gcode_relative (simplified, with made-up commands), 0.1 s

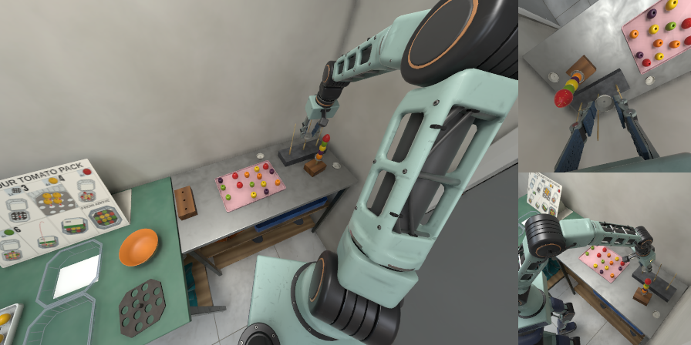R 617 13 224, 25 7 -97, -28 96 -1, 40. Camera -7 146 716, 60 8 -79, 14 -99 0

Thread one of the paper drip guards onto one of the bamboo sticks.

G91 G1 X15.8 Y-7.7 Z17.2 A0.0 B0.1 C1.7 S35.0
